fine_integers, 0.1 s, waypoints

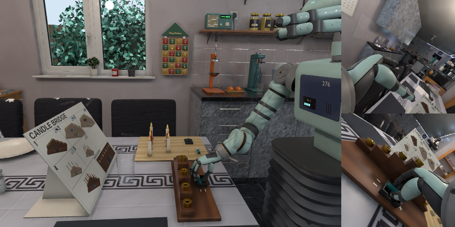R 493 -4 34, 28 0 -96, 96 2 28, 13, tips 12 26 104, 20 52 105, 6 52 105. L 457 357 504, 85 -51 -15, -52 -85 -4, 81, tips 13 10 103, 18 -89 104, 3 -89 105. Base. Camera 637 672 464, -5 -96 -26, -100 5 2
49320,-376,3414,20451,20887,2858,1335,1227,2574,10426,1962,5174,10535,570,5163,10506,45697,35669,50409,20743,-6171,18060,8060,1268,1025,10333,1784,-8897,10429,343,-8945,10527,0,0,0

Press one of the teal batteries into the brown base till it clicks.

49148,-458,4244,20442,20900,2757,1335,1222,2837,10425,1960,4970,10535,571,5034,10507,45701,35612,50422,20759,-6189,18077,8060,1267,1024,10334,1784,-8896,10429,343,-8945,10527,-2,42,2
